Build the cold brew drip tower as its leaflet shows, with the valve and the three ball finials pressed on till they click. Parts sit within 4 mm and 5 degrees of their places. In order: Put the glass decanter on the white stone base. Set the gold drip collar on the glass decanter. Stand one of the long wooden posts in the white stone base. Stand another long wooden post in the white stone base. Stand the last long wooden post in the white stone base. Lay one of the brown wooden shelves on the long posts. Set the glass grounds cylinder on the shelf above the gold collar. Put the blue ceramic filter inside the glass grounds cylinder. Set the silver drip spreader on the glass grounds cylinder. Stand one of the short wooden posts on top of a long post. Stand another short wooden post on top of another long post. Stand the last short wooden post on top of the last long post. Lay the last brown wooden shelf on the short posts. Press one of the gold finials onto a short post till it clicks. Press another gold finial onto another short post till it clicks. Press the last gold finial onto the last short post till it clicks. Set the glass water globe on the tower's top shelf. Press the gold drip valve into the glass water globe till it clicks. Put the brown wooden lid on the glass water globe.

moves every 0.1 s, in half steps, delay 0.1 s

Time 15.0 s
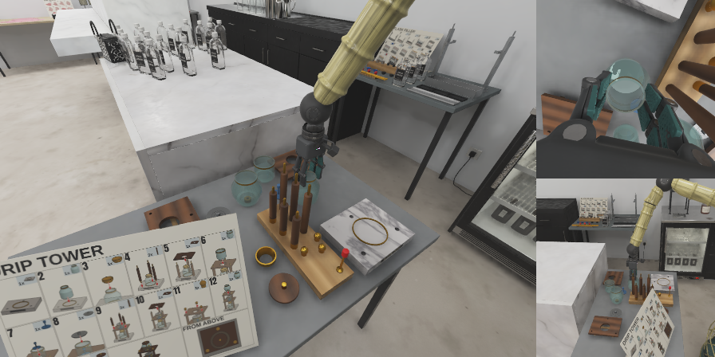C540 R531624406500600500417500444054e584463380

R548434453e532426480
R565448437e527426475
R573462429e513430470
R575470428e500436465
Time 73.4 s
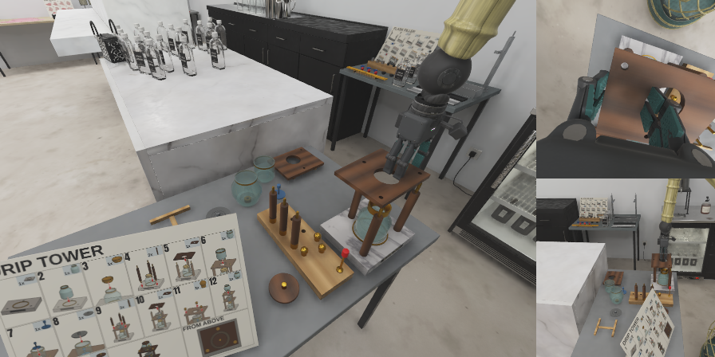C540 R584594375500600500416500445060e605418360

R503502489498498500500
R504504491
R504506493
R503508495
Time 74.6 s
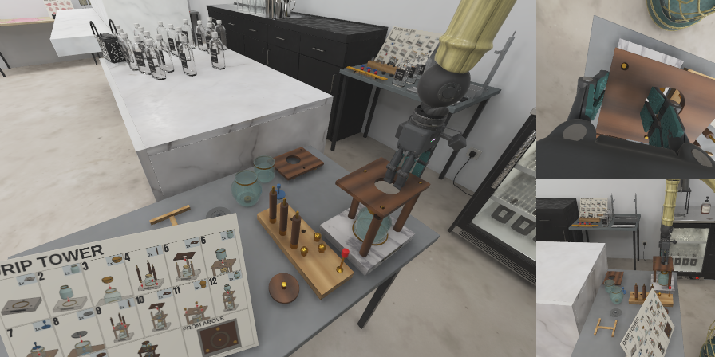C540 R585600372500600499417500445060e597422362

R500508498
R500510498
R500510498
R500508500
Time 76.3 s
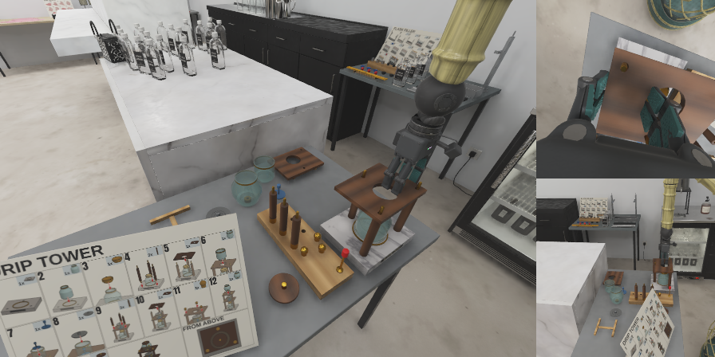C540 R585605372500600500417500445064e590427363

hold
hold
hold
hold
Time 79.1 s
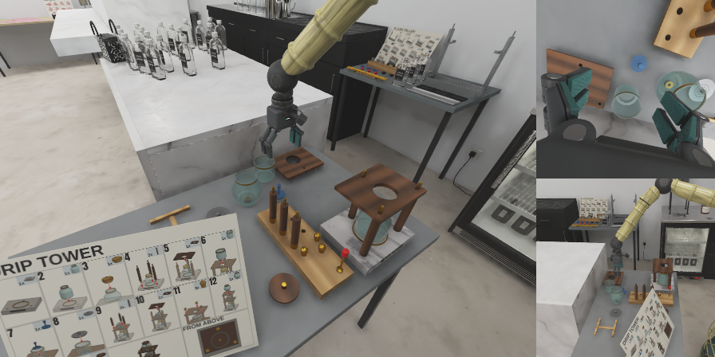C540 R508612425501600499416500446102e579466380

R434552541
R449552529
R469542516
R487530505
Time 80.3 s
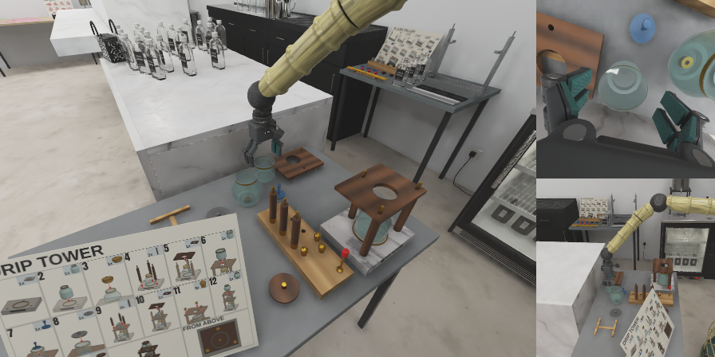C540 R495628435500600500416500446102e565492378

R502528501
R502518500500498500500
R500508498
hold
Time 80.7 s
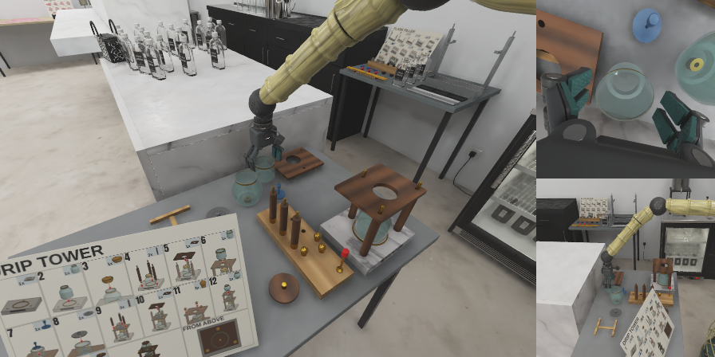C540 R495634436500600500416500445103e564497378

hold
R500498500500500500460
R502498500500500500460
R502498500500500500460
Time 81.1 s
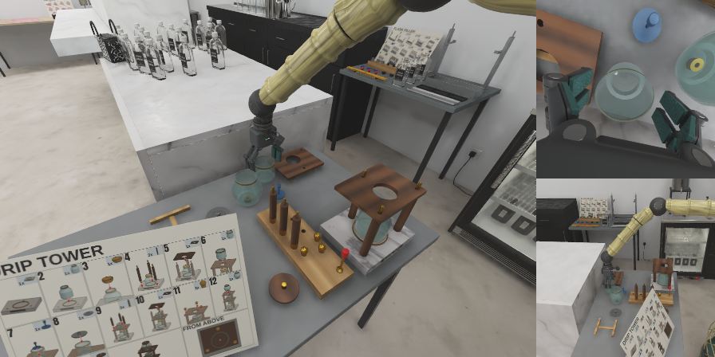C540 R495634436500600500416500445083e564497378

R500498498500500500460
R500500498500500500490
R500500498500500500490
R500500498500500500490
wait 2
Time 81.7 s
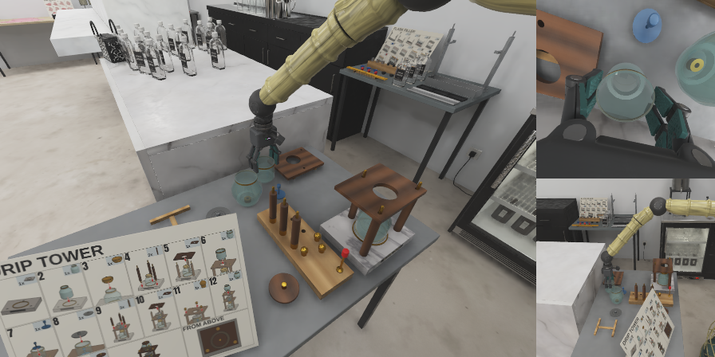C540 R495634436500600500416500445077e564497378

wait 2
R500484500
R501466498
R512440489e525444508
R525422477
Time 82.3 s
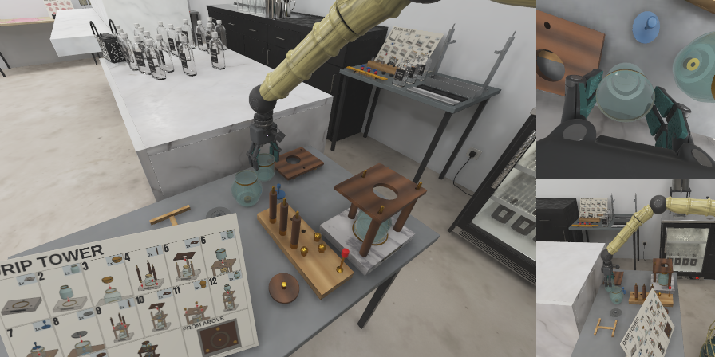C540 R496630435500600500417500445077e565494379

R539412464
R550412453
R558416449500502498500
R561420446e558400492
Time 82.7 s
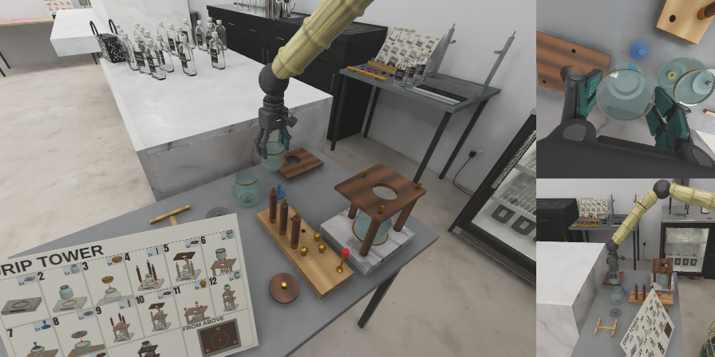C540 R504612427499600501416500445077e575473379

R562422444e561406489
R564424443e560408483
R566426441e559412479
R567430438e560416475
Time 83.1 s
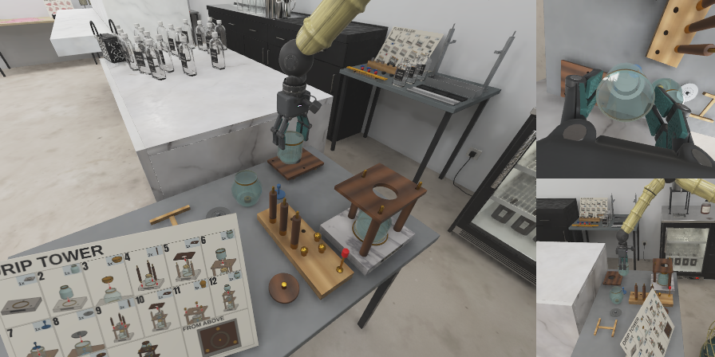C540 R518595415499600501416500445077e587451377

R569436436e559420471
R573440435e558424467
R575446434e555428466
R576452432e555432462
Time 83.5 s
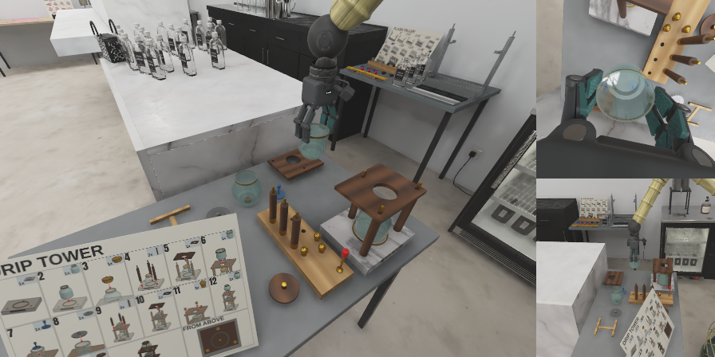C540 R533582401499600500416500445077e601433370

R579460427e550436461
R581466427e545440458
R581474427e539444458
R582484424e533450459
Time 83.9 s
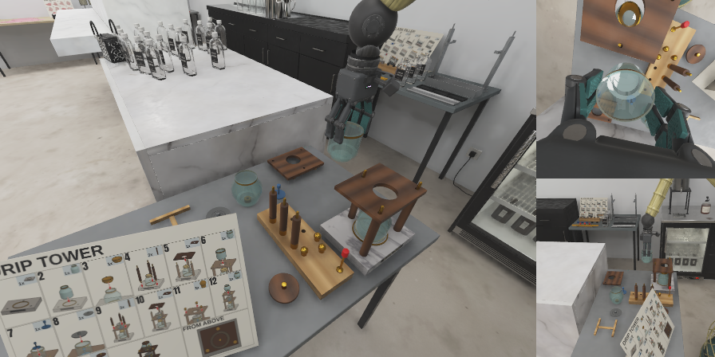C540 R550574385499600500416500445077e612418361

R582494424e521456458
R581506427e505464462
R567524438e477480475
R550538453e452496489
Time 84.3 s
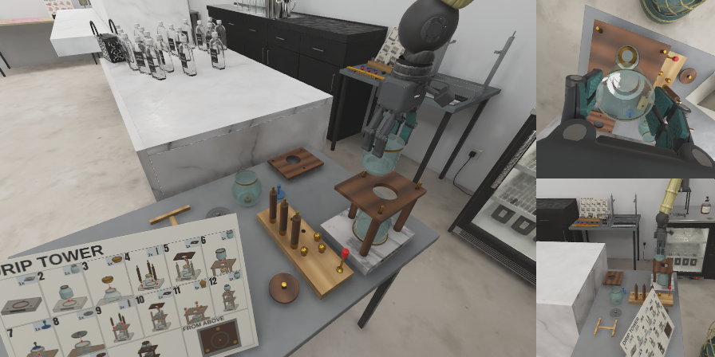C540 R568574369499600500416500445077e616408352

R529540474e447508501
R510532491e456514507
R503518497e477510508
Re492504502
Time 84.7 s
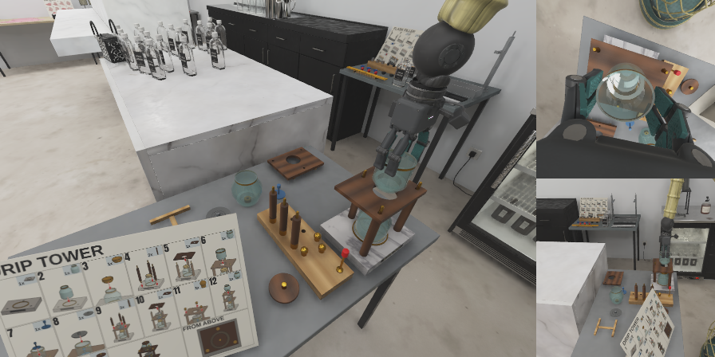C540 R573583364501600500416500445077e605409351

hold
hold
hold
hold
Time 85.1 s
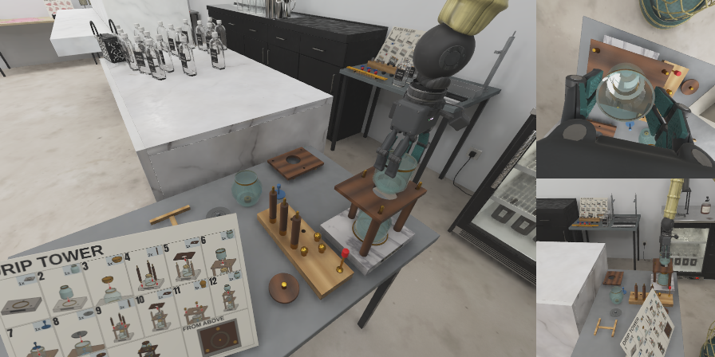C540 R573583364500600500416500445077e604409351

R500500498
R499504496
R497506497
R497506497
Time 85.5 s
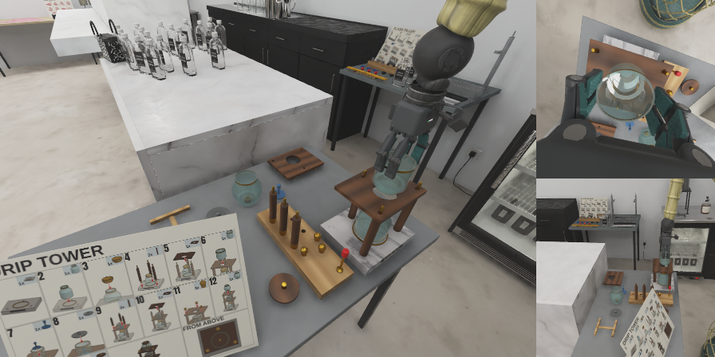C540 R573584364500600500416500445077e603410351

R497508497
R500508498
R500508500
R500508498
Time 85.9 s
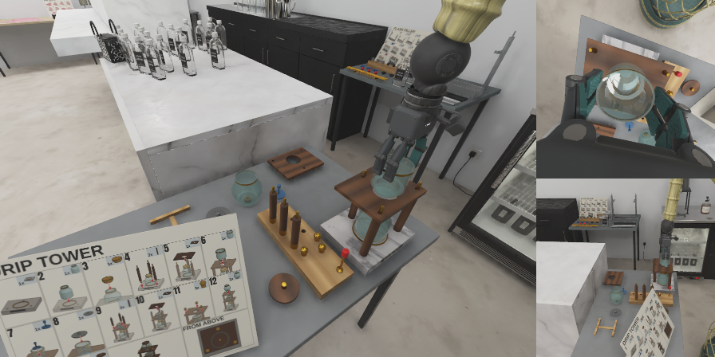C540 R572586364500600500416500445077e600411352

R500508498
R500508498
R500508500
R500508500
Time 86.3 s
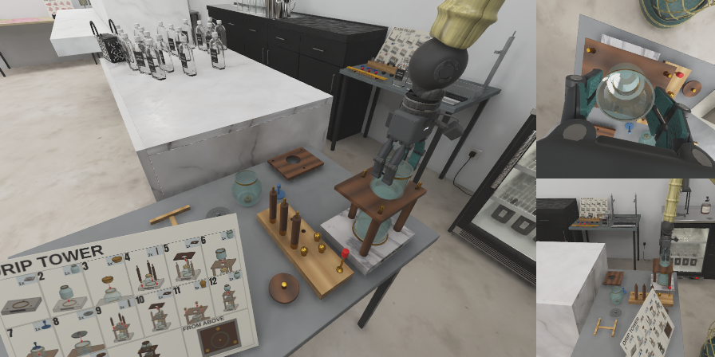C540 R572588364500600500416500445077e597412352

R500508498
R500508498
R500508498
R500506500
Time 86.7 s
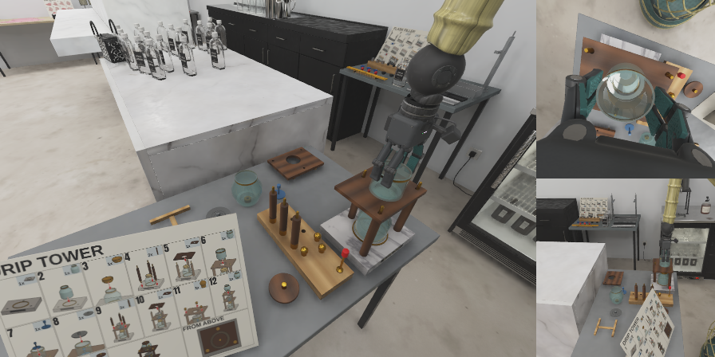C540 R572590364500600500416500445077e593414353

R500504500
R500498498
R500498498
hold
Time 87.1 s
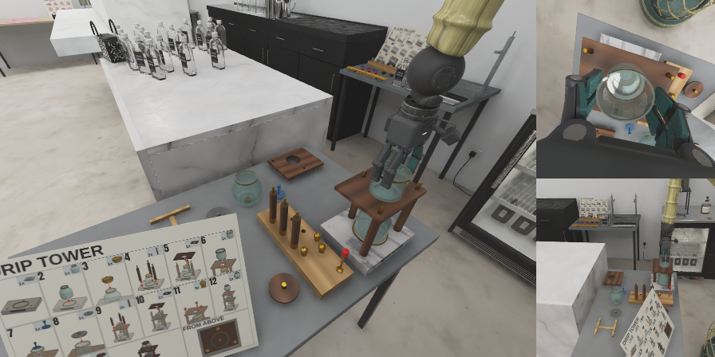C540 R573590364500600500416500445077e593414353

hold
hold
hold
R500500500500500500516
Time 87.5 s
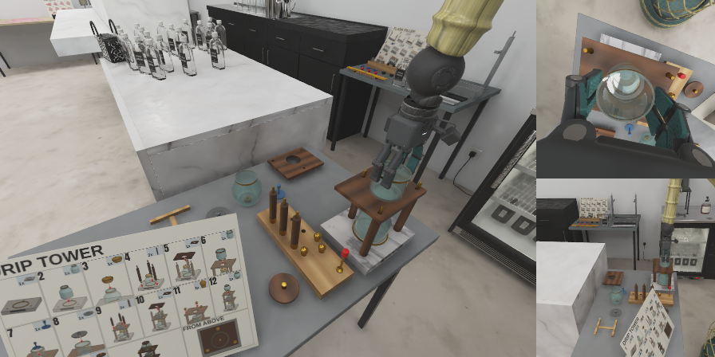C540 R572590364500600500416500445077e592414353

hold
hold
hold
hold
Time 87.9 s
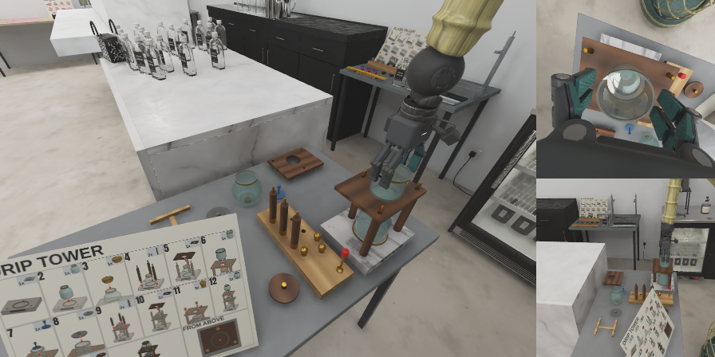C540 R573590364500600500416500445094e593414353

hold
R500486498
R498470500
R495450503
R488440509500500500460
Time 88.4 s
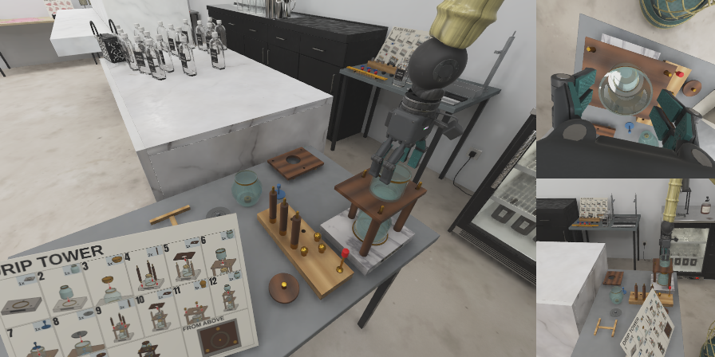C540 R572584364500600500416500445094e601410351

R463450526500500500460
R437470544500500500460e542512521
R421494554500500500460e510532534
R418512559500500500482e483544541
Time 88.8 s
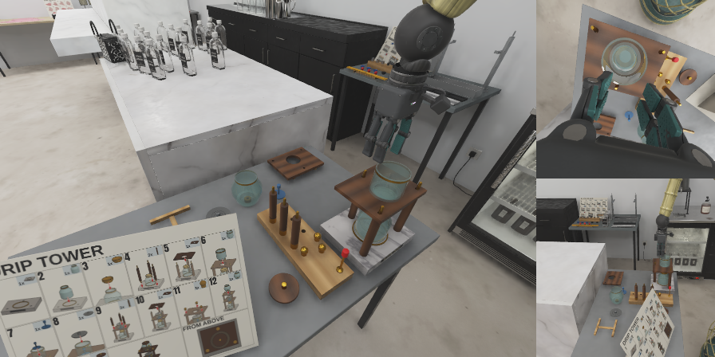C540 R562577371500600500416500445047e610409352

R419528557e463552542
R422540552e453560542
R426550551
R430558550
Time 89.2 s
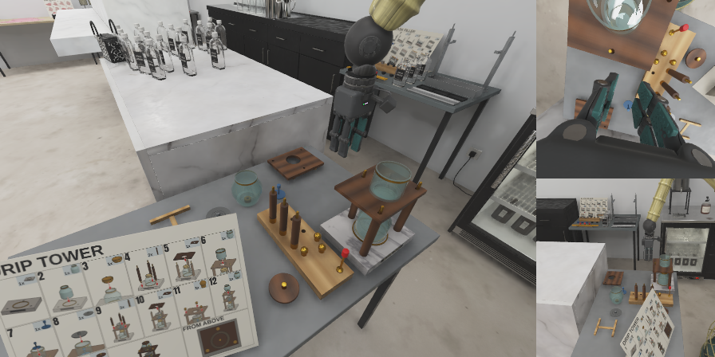C540 R545584384501600500416500445034e604421362

R431564548
R433566545
R436568542e452578532
R438570542
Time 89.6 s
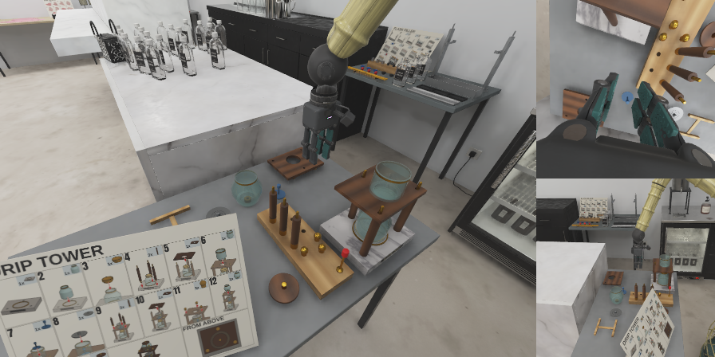C540 R530597395501600500416501445034e591436370

R440572541
R440574541
R440576539
R443576537
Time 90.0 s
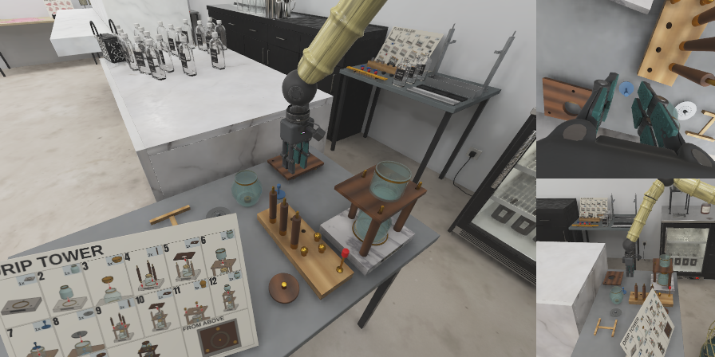C540 R517613405501600499416501446034e581455376

R454572530
R466564523e476572510
R479548513500498502500e485554508
R491532504e488532503
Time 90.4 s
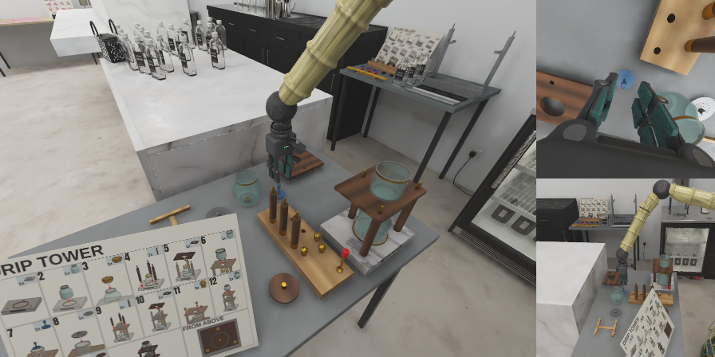C540 R508628411501600499416501446034e572473378

R496516499e494512499
R500504498502500501500e500502500
hold
hold
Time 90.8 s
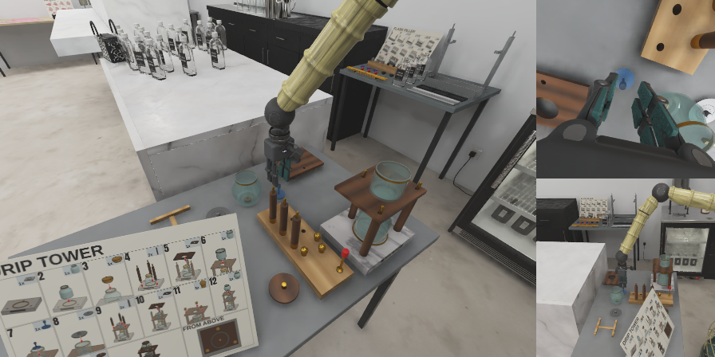C540 R507631412500600500416500445034e571477379

R502508501
R501520504
R501530504
R501536504
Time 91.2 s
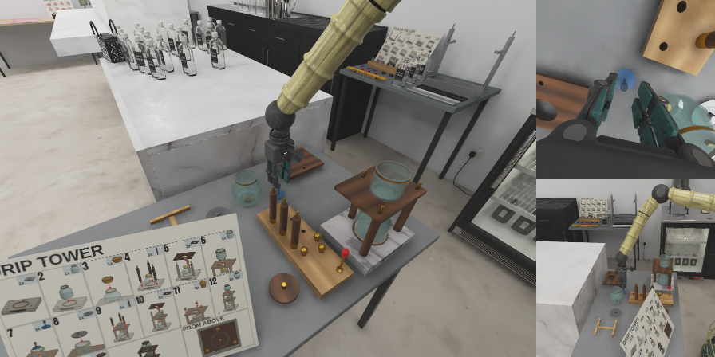C540 R508634412500600500416500445034e570479379

R500530502
R500520500
R500508498
hold
